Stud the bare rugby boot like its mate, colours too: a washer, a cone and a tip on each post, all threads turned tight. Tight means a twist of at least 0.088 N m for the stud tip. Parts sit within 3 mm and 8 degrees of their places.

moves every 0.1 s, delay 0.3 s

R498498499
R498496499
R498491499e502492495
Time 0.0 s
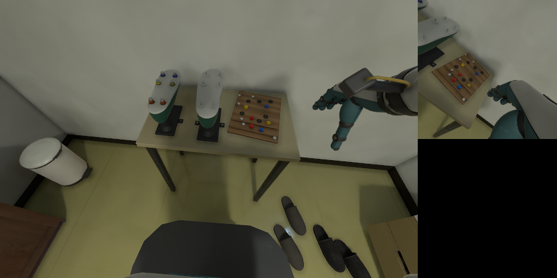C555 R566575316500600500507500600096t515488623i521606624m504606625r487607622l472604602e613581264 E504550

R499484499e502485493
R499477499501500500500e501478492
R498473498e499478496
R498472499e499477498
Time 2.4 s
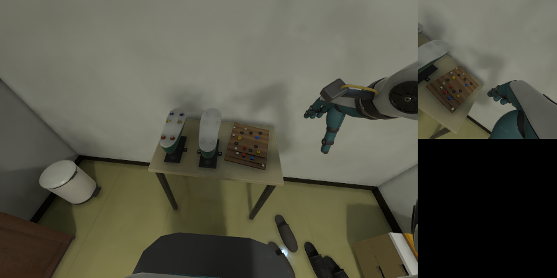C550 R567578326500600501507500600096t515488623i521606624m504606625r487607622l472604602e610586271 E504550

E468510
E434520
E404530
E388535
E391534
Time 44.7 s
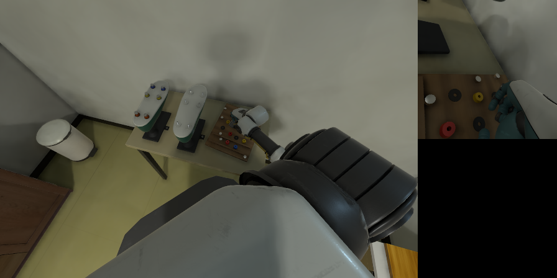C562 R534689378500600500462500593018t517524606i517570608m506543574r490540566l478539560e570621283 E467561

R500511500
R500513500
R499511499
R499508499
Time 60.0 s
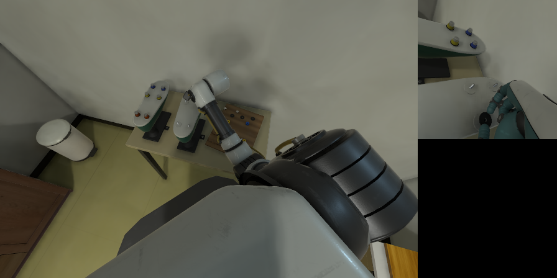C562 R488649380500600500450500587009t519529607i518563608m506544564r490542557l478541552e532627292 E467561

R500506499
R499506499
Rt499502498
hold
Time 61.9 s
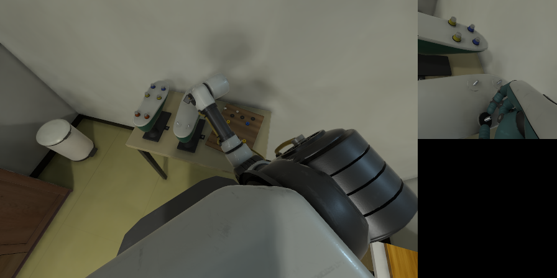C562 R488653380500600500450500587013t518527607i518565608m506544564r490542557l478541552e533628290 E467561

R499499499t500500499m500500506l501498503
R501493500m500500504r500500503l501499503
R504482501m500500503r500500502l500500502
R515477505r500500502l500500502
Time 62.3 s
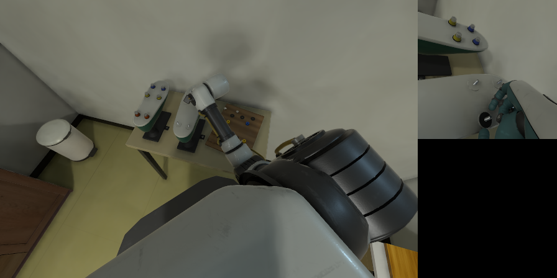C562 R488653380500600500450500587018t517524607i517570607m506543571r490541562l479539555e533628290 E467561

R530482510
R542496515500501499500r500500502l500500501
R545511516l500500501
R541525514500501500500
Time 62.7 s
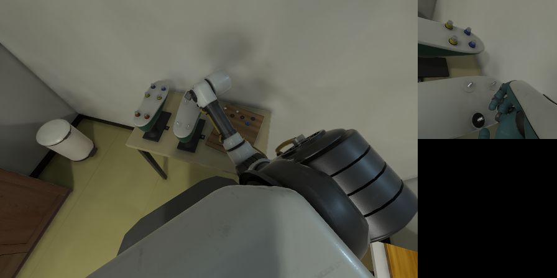C562 R495646382500600500450500587018t517524606i517570607m506543574r490541565l479539558e540626295 E467561

R536534512
R531539511500501500500
R529543510
R528544510
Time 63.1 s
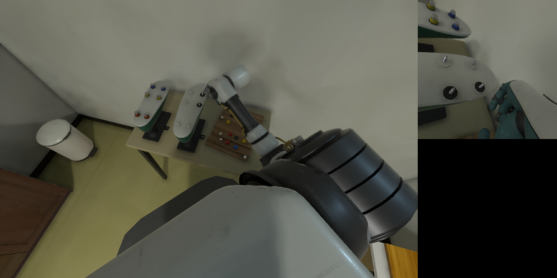C562 R509653388500600500451500587018t517524606i517570607m506543574r490541566l478539559e557621297 E467561

R528544510501501500500
R527543510
R525543509500501500500
R520538507500501500500
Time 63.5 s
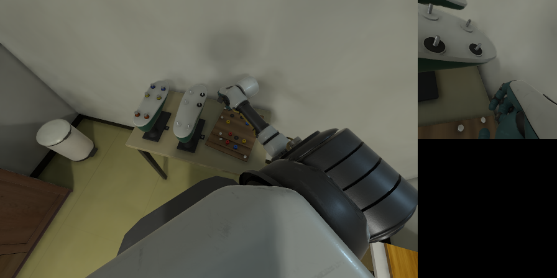C562 R522672393500600500452500588018t517524606i517570607m506543574r490541566l478539559e562620297 E467561

R513531504
R507520501
R502508500
hold
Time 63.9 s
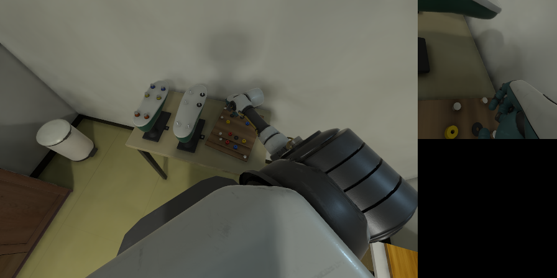C562 R531689396500600499453500588018t517524606i517570607m506543574r490541566l478539559e559619299 E467561

hold
R499502499
R499507499
R499508499
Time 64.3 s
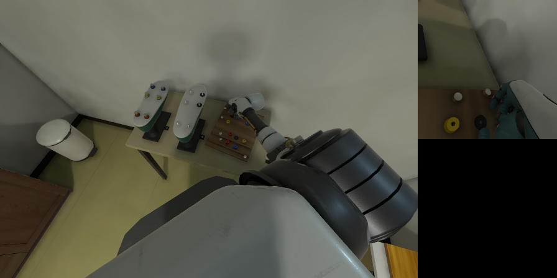C562 R532691396500600500453500588018t517524606i517570607m506543574r490541566l478539559e558620300 E467561

R499507499
R499504500
R499503499
hold
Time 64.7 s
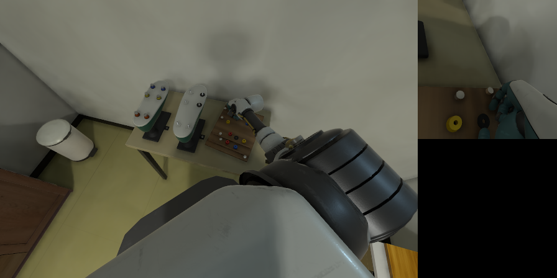C562 R532694396500600500453500588018t517524606i517570607m506543574r490541566l478539559e556620301 E467561

hold
R500499499
Ri500499501
hold
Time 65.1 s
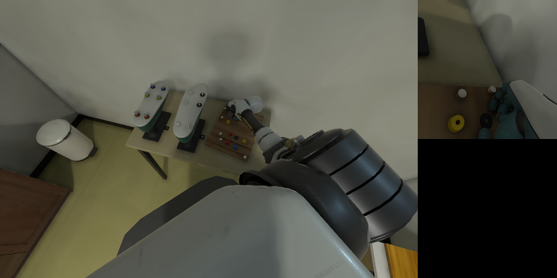C562 R531695396500600500453500588018t517524606i517570607m506543574r490541566l478539559e555620301 E467561

Rt500505500i500495500
hold
Ri500495500
Ri500496500
Rt500501500i500496501
Rt500502500i500496500
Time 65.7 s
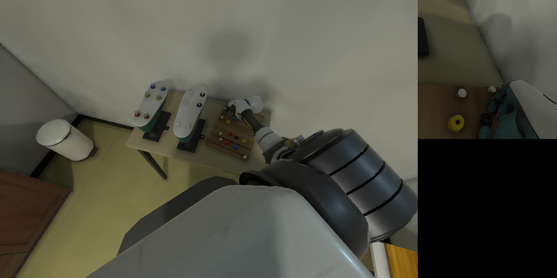C562 R531696396500600500453500588010t517529606i518565607m506543574r490541566l478539559e555620301 E467561

Rt500499500i500499500
Rt500502499i500498499m500500498r500500498l500501498
Rm500500497r500500497l501500497
Rt501504499i501496499m500500497l501501497
Rm500500497r500500497l501501497
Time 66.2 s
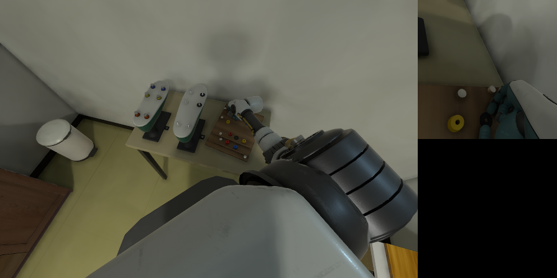C562 R532695396500600500453500588010t517528606i518563607m506543574r490541566l478539559e555620301 E467561

Rm500500497r500500497
Rm500500497l500500498
R499498499m500500497r500500497l500500498
R499492499
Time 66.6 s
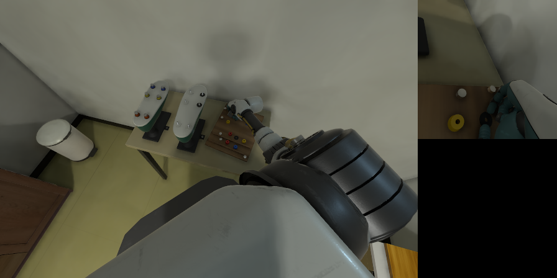C562 R532695396500600500453500588009t518529607i518563608m506543570r490541562l479540555e555620301 E467561

R497484499m500500497r499501498l500501499
R492471500
R485461500
R478455501m500501499r500501499l500501499
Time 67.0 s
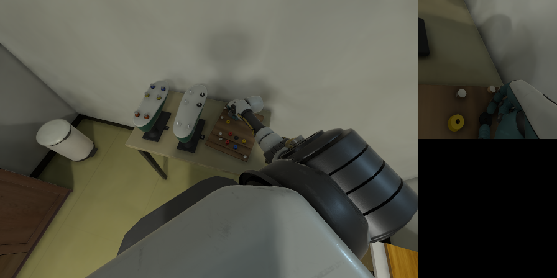C562 R531693396500600500453500588009t518529607i518563608m506543566r490541559l479540553e556620300 E467561

R471452501
R468451501
R467451501
R467451502
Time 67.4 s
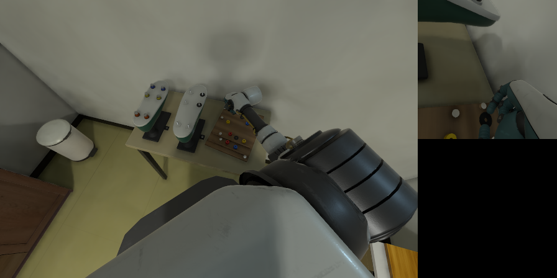C562 R522675397500600500453500588009t518529607i518563608m506544564r490542558l478542552e558620300 E467561

R466451502
R465453501
R462455501
R458461502
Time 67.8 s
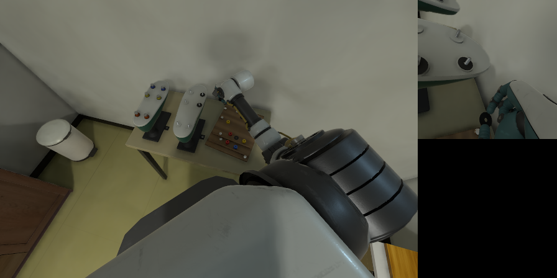C562 R511658398500600500453500588009t518529607i518563608m506544564r490542558l478542552e552620303 E467561

R453468502
R449481502
R449491502
R458501501
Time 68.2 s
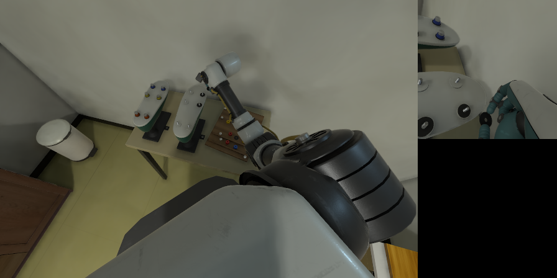C562 R492642399500600500453500588009t518529607i518563608m506544564r490542558l478542552e535620308 E467561

R471506500
R486506499
R495501499
hold
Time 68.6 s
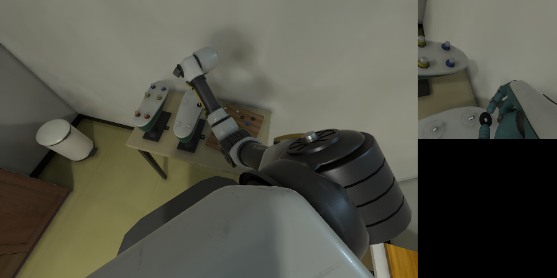C562 R479643399500600499453501588009t518529607i518563608m506544564r490542558l478542552e519618308 E467561

hold
R500504499
R501509500
R501511500
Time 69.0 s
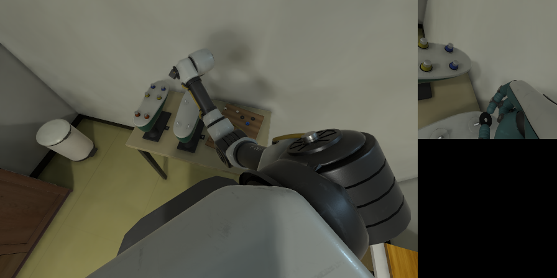C562 R477643399500600500453500588009t518529607i518563608m506544564r490542558l478542552e517617308 E467561

R501509499
R500506498
R500504498
R500502499
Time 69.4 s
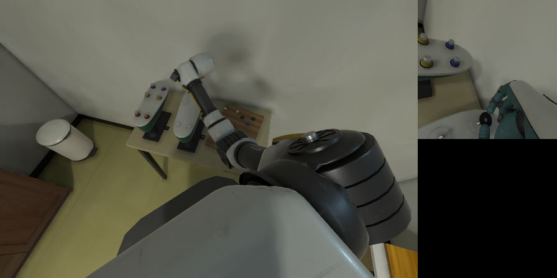C562 R477648400500600500453500588009t518529607i518563608m506544564r490542558l478542552e518618307 E467561

R500502499
R500504499
R500505498
R499506498
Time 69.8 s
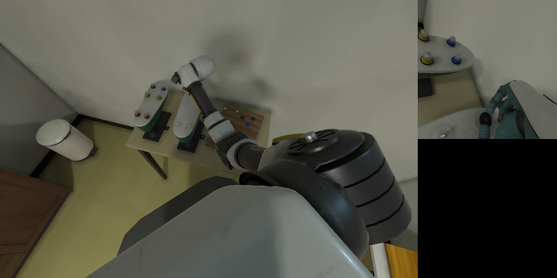C562 R477650400500600500453500588009t518529607i518563608m506544564r490542558l478542552e518618307 E467561

R499505498
hold
R500500499
hold
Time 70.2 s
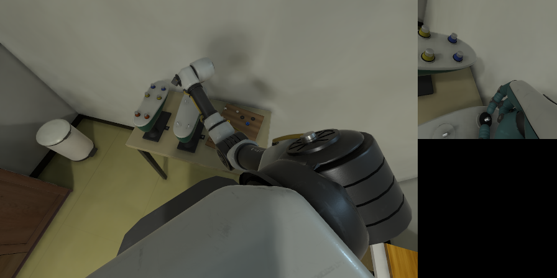C562 R477653400500600500453500588009t518529607i518563608m506544564r490542558l478542552e518619306 E467561

hold
hold
Rt499502499i500498499
Rt500501500i500499500
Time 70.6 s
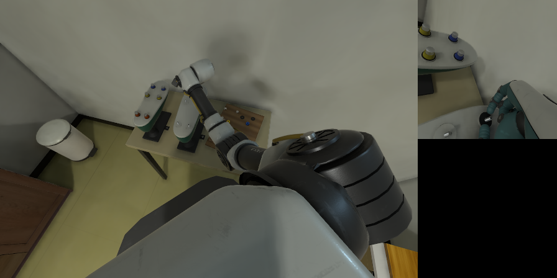C562 R477653400500600500453500588009t518529607i518563608m506544564r490542558l478542552e518619306 E467561

Rt500498500i500502500
Rt500495501i500505500
Rt499494501i499507500m500499503r500500502l500499501
Rt499496500m500499506r500500503l500498503
Rt499499499m500500506r500500504l500499502
Rm500500506r500500503l501498503
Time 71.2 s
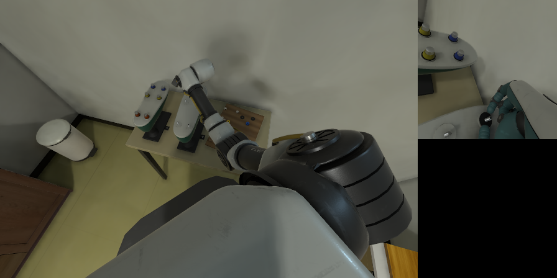C562 R477653400500600500453500588016t517525608i518568608m506544565r490542558l478541552e518619306 E467561

R502492498m500500504l501498503
R507481498500498500500m500500503r500500502
R520476497501496500500r500500502l500500502
R537480496500492500500
